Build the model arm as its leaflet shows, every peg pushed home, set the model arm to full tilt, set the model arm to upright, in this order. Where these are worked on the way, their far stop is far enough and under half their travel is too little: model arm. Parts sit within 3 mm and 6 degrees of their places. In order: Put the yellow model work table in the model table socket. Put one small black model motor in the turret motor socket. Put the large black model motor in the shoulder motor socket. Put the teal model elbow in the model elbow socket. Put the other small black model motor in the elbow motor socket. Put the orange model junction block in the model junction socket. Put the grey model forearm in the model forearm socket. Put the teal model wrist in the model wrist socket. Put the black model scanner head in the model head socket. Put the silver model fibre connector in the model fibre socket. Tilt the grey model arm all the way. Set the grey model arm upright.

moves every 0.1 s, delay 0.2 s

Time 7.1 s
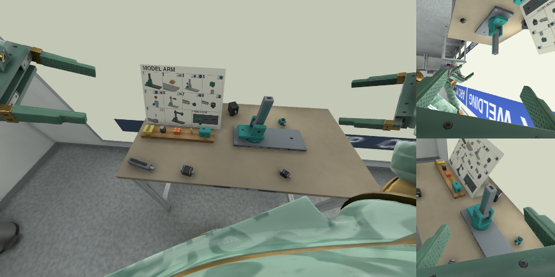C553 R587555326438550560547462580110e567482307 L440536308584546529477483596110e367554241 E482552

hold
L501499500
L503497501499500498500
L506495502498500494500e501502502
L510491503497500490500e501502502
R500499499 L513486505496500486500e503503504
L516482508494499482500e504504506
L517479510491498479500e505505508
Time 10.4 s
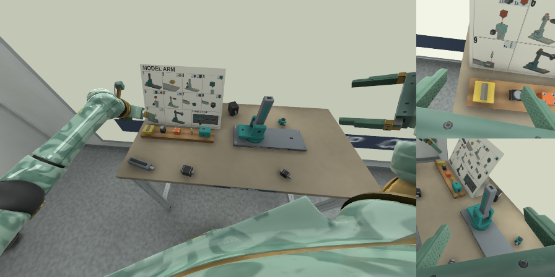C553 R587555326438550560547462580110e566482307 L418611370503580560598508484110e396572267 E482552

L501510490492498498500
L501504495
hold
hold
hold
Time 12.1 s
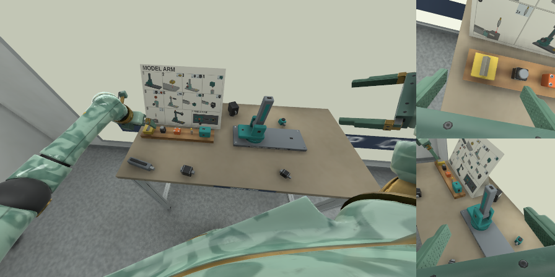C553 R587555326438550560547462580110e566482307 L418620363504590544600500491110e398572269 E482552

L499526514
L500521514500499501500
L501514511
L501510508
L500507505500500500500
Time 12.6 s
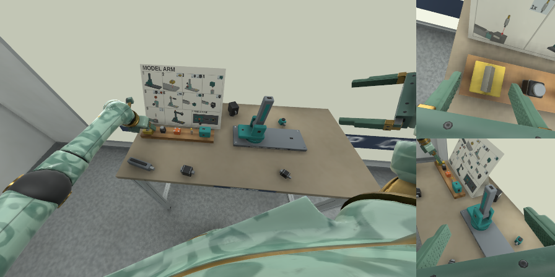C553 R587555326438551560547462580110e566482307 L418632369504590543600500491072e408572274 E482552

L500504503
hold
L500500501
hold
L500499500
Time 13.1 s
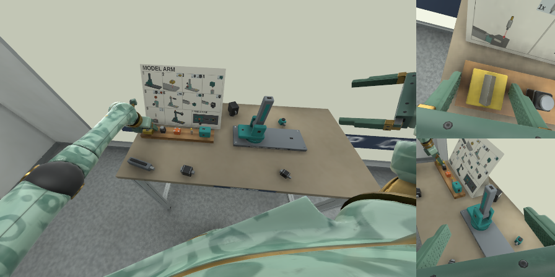C553 R587555326438550560547462580110e566482307 L418636372504590543600500491072e413571277 E482552

L500499499500500500496
hold
L500500500500500500496
hold
L501499500500500500496
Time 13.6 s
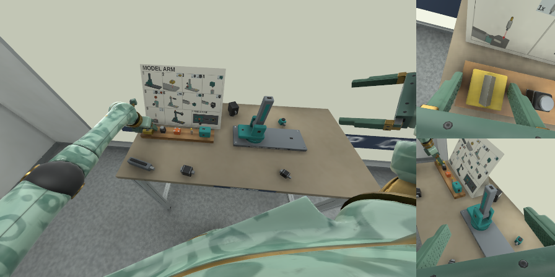C553 R587555326438550560547462580110e566482307 L418636372503590543600500491068e413571277 E482552

hold
L500499499500500500496
hold
hold
L500500500500500500496
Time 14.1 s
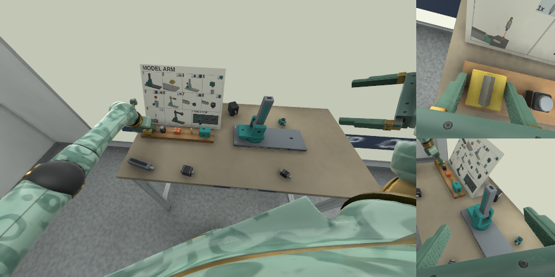C553 R587555326438550560547462580110e566482307 L418636372503590543600500491056e413571278 E482552

hold
L500499500501500500497
hold
L500500499500500500496
hold
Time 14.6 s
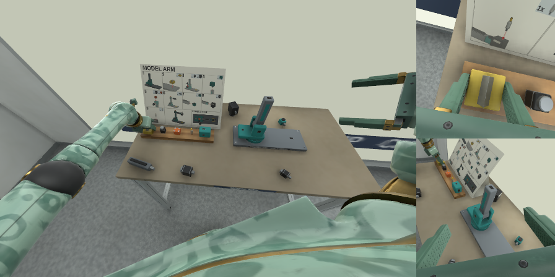C553 R587555326438550560547462580110e566482307 L418636372503590543600500491049e413571277 E482552

L499500499500500500496
hold
L499500500500500500496
hold
hold
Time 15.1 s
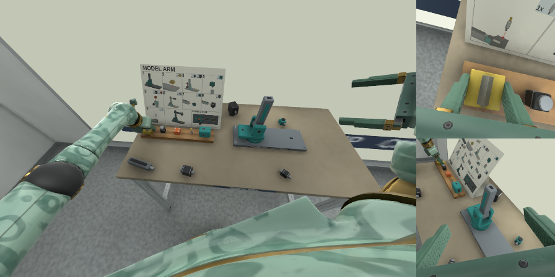C553 R587555326438550560547462580110e566482307 L418636372504590543600500491047e413571277 E482552

L499497499
L499493499
L500486500
L501480500500499501500
L505471498500497500500e489493499
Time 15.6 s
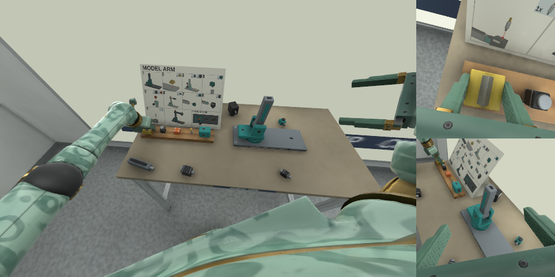C553 R587555326438550560547462580110e566482307 L418635372504590543600500491047e412571277 E482552

L510463497500494500500e488491500
L517457496500491500500
L523455495501490499500
L527453495501490498500
L529454495501490497500
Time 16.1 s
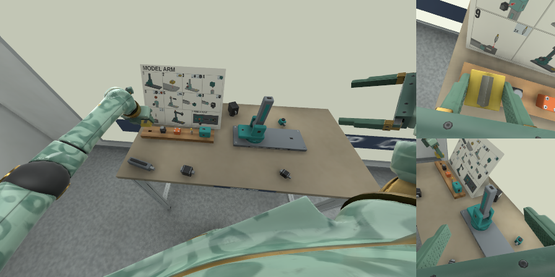C553 R587555326438550560547462580110e567482307 L422618371499590544600501500047e407568276 E482552

L531455495502490496500
L532457494501491495500
L532456494500491495500
L532456494499490496500
L532457494498489499500
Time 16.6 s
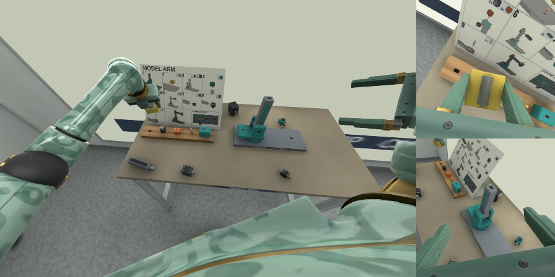C553 R587555326438550560547462580110e566482307 L437593369496589546598495519047e409562280 E482552

L532457494497488502500
L531457493497486504500
L530457493498486505500
L526461494499489504500
L522468495499492502500
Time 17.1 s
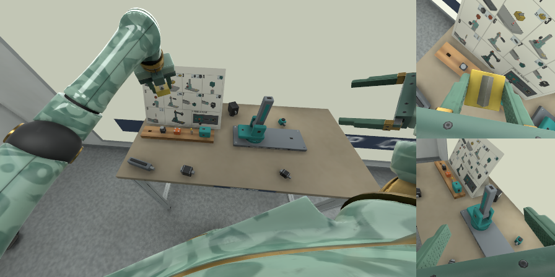C553 R587555326438550560547462580110e566482307 L454570366486590541591496540047e423548288 E482552

L515479496
L508488498501499500500
L503494499
L501498500500500500500
hold
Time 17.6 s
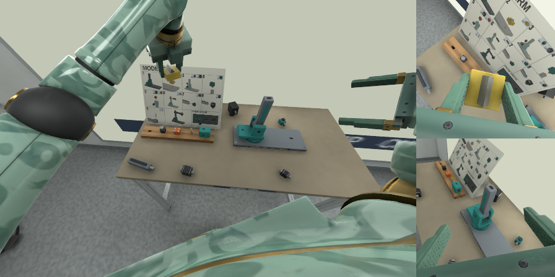C553 R587555326438550560547462580110e566482307 L464556363477590538586500552047e435535291 E482552

L500499499
hold
hold
hold
L500500500
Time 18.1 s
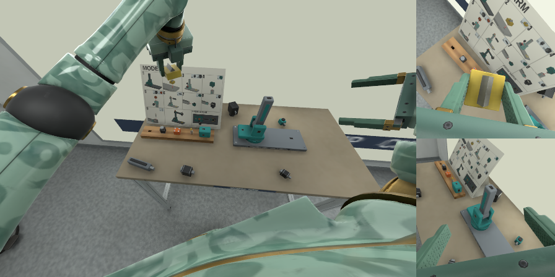C553 R587555326438550560547462580110e566482307 L465555363477590538586500551047e435535291 E482552

B500499497
B501494488
B502488476
B502481463
B502476452
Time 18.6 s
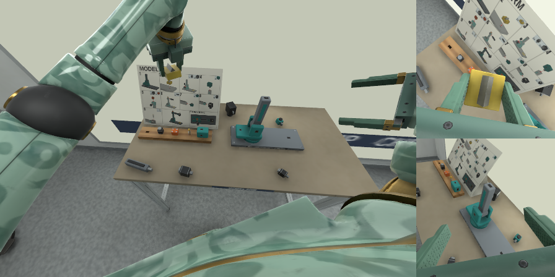C553 R587555326439551561547462580110e566482308 L465555364478590538586499551047e435535290 E482552

B503471443
B503467435
B503465429
B503463426
B503462425
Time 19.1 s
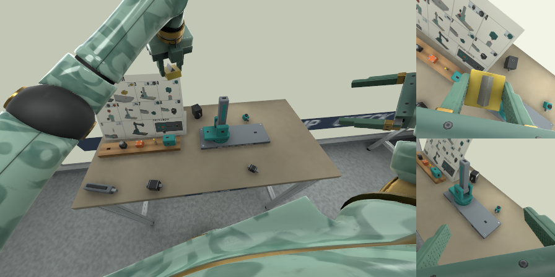C553 R587555326438551560547462580110e567482307 L465555364478590538586500551047e436535291 E482552

B503463427
B503465431
B502468436
B502473445
B502478455
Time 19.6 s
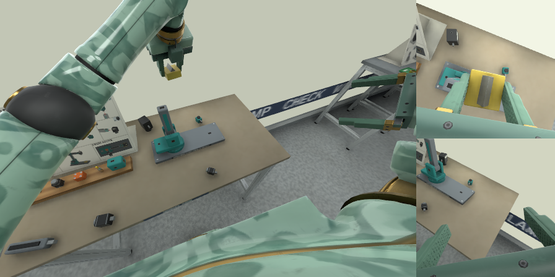C553 R587556326438550560547462580110e563482308 L465555363477590538586500552047e432535288 E482552

B502484467
B502489480
B501496492
hold
hold
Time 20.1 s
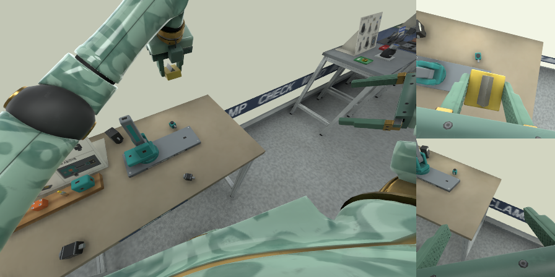C553 R587556326438550560547462580110e566482307 L464555363477590538586500552047e435535291 E482552

hold
hold
E503500
E521500
E551500
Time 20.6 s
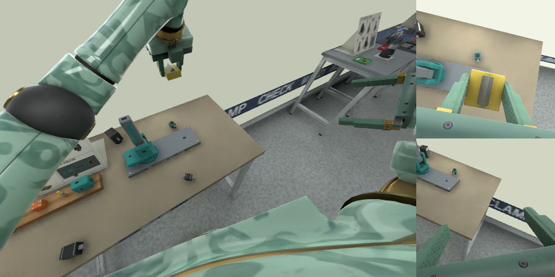C553 R587555326438550560547462580110e566482307 L465555363477590538586500551047e435535291 E482552

E583499
E607499
E614499
E603499
E574500
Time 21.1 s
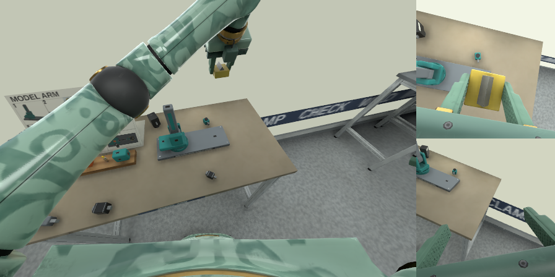C552 R615555287464550578572462558110e589482277 L513555366492590543598500518047e460535308 E503552

hold
hold
hold
hold
hold
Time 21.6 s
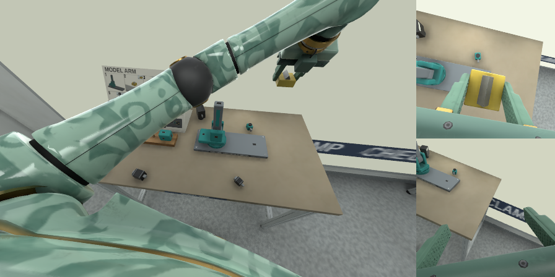C552 R626555247490550586587462532110e598482245 L555555353506590544599500486047e486535315 E521552

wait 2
L499504500
L499510500
L499520501500500499500
L499531502499501498500
L499541502498503496500
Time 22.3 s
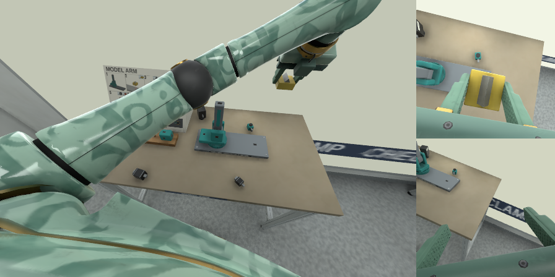C552 R626555246491550586587462532110e598482245 L555558353507590544599500486047e486537316 E521552

L500547502497504493500
L500549502497504492500
L499550502498503493500
L499550502499502495500
L498549502500500499500
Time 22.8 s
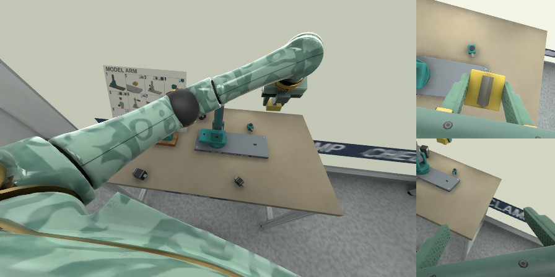C552 R626555246491550586587462532110e598482245 L555583354518590539597489481047e479553318 E521552

L497549502501498503500
L497550502502497506500
L496550501503496507500
L496548501503496507500
L497542499502497505500e510507489
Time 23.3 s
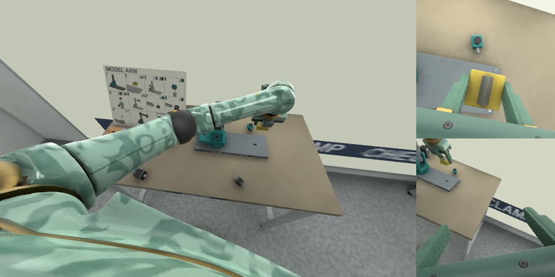C552 R626555246491550586587462532110e598482245 L553611356514590541598493483047e476566314 E521552

L498534498501498503500
L498523498
L499513498
hold
hold
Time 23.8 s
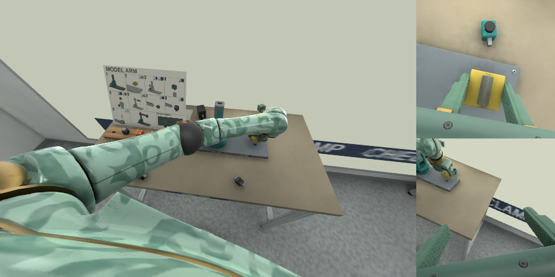C552 R626555246491550586587462532110e598482245 L552630355506590544599500487047e480571309 E521552

hold
L501502495500500500504
L503505491500500501500
L503506492
L501506495
L500506497
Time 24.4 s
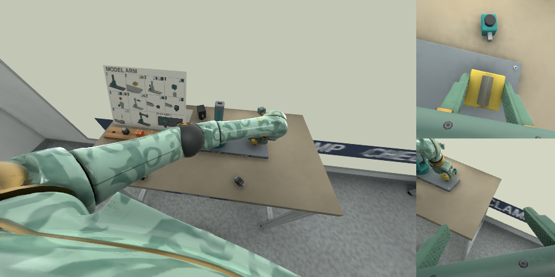C552 R626555246491550586587462532110e598482245 L553631353505590543599501486047e481572307 E521552

L500505499
L500504500
L500503500
L499503500
L499504500
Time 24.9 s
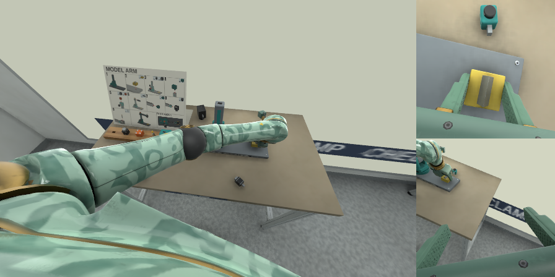C552 R626555246491550586587462532110e598482245 L553634352505590543599501486047e482573306 E521552

hold
hold
hold
L500500500
L500502500
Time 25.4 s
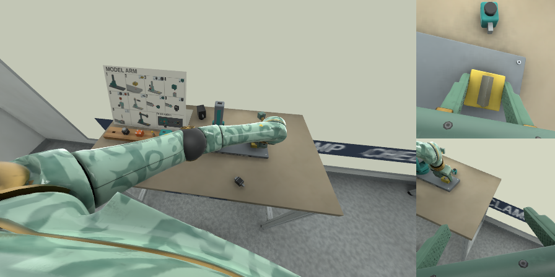C552 R626555246491550586587462532110e598482245 L553636352505590543599501486047e482573306 E521552

L500504500
L500506500
L499508500
L499510500
L499512500
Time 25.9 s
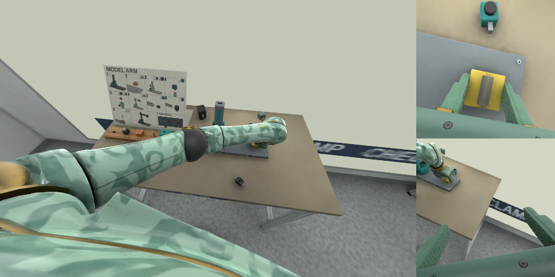C552 R626555246491550586587462532110e598482245 L553636352505590544599501486047e483573305 E521552

L500513500
hold
hold
hold
L499507500
L499503500
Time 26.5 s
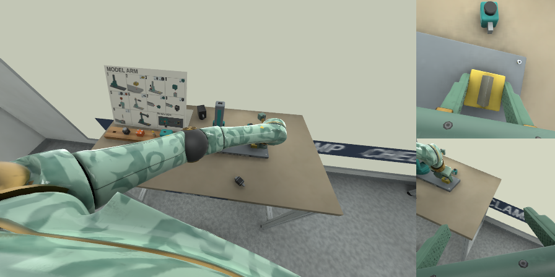C552 R626555246491550586587462532110e599482246 L554637352505589545599501486047e484573305 E521552

L500500500
L500499500
L500497500
hold
L500496500
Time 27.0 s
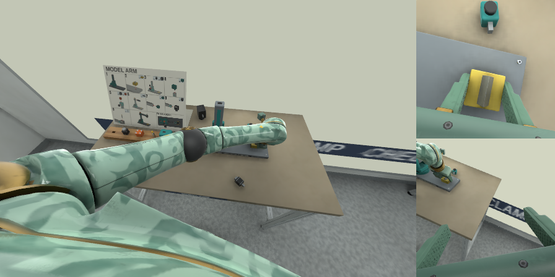C552 R626555246491550586587462532110e598482245 L553637352505589544599501486047e483573305 E521552

hold
hold
L500496500500500500525
hold
L499499499499500500500
hold
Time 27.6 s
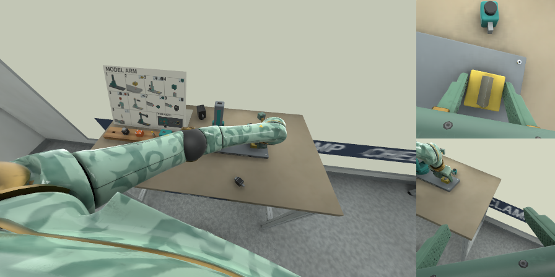C552 R626555246491550586587462532110e598482245 L553636352505590544599501486068e483573305 E521552

hold
hold
L499496497
L499490495
L499483491e493499507
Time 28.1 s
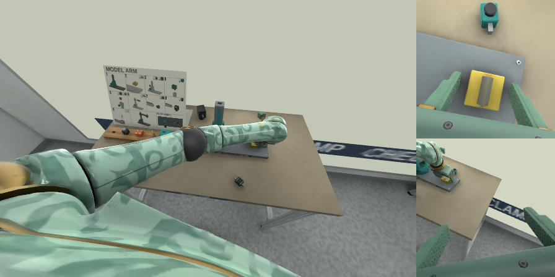C552 R626555246491550586587462532110e598482245 L553636352505590543599501486072e483573305 E521552

L497477488
L489470486499498499500
L480466484498496497500
L469466486497494494500
L460468488495491491500
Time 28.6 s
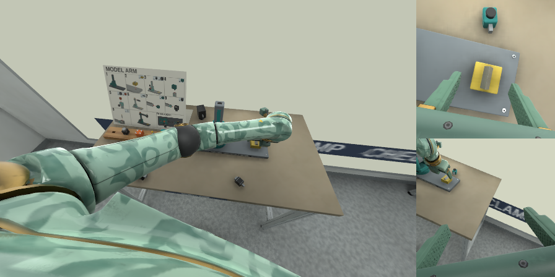C552 R626555246490550586587462532110e598482245 L552627347505590543599501487072e477574309 E521552

L454471490494489490500e455512510
L452474491493488490496
L450477493493488490500
L450479495493488491496
L448482497494488492500
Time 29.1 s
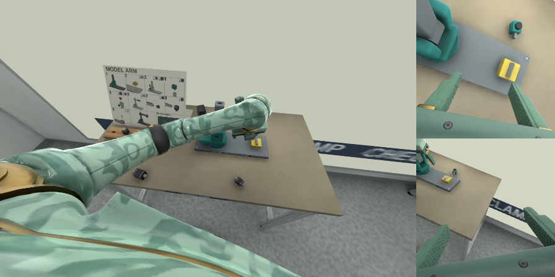C552 R626555246490550586587462532110e598482245 L530608340515592537598482505068e454581315 E521552

L446485499494487492495
L446488502495486494500
L445492504496486496496e448492494
L444495507497485496500e449493488
L444498510497485497496e450491485
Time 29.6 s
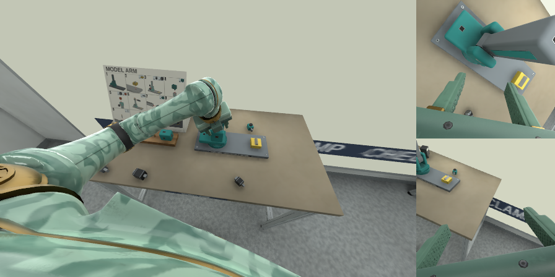C552 R626555246490550586587462532110e598482245 L502598340522592532590468529059e425579316 E521552

L445501512497485498500e452489482
L445503513497484499497e455488479
L446505514497484498500e458487477
L446507515496484498500e460485476
L447507515494486497500e464482476
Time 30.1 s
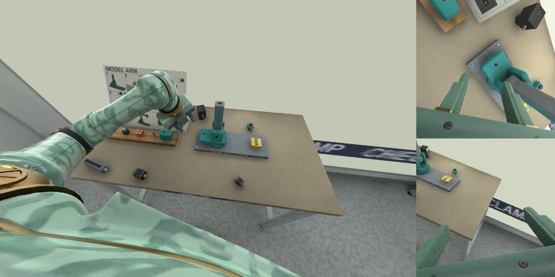C552 R626555246490550586587462532110e598482245 L472598345518593533576465555048e398575307 E521552

L448507515493487496500e467480476
L448507514492487494500e471479477
L449507514491487493500e475480479
L450507514489489491500e481482483
L451506513488490490500e488486488
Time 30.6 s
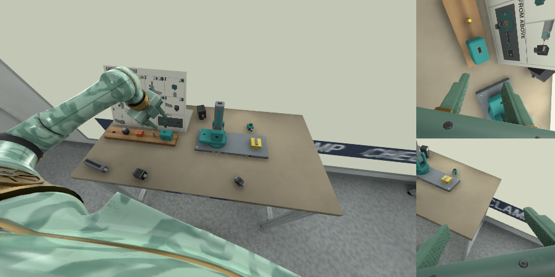C552 R626556246490550586587462532110e598482245 L445601353516595528558468575048e379565294 E521552

L453506513487490491500e493491493
L454506512487491491500e498495500
L453506513487491491500e502498506
L452507513486491491500e507499513
L451510514487490492500e513504520
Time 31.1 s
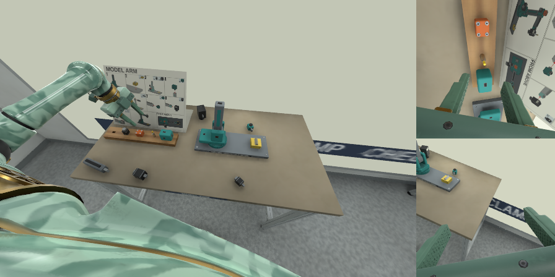C552 R626555246491550586587462532110e598482245 L416605361531595510534480592048e373558288 E521552

L451513514489490495500e519506526
L459517512492492497500e522507527
L469518510495495499500
L483516506497498501500
L493511502
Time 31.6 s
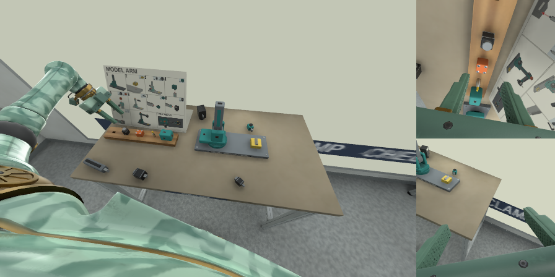C552 R626556246491550586587462532110e598482245 L390612368544590496515497599048e381560299 E521552

L498506500
hold
hold
hold
hold
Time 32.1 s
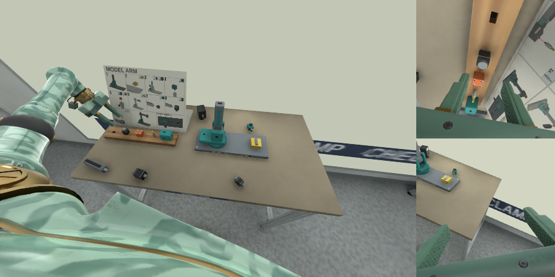C552 R626556246491550586587462532110e598482245 L386617369544590494514500599048e386561304 E521552

hold
L501504499
L502511498
L503522495499500500500
L505531494
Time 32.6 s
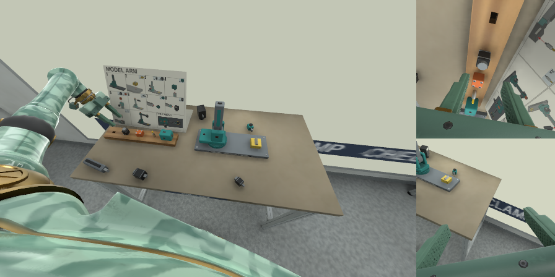C552 R626556246491550586587462532110e598482245 L386618369543590494514500599048e385562304 E521552

L506532495
L505527496
L504520498
L504514499
L503509499
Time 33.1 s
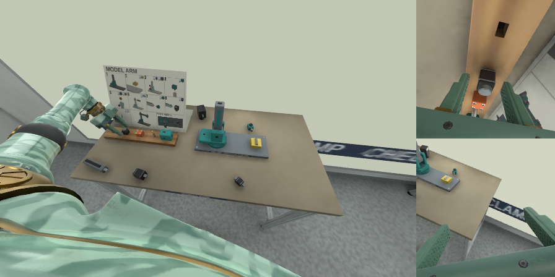C552 R626556246491550586587462532110e598482245 L389633366544590493514501599048e388567303 E521552

L502506499
hold
L500501500
hold
hold
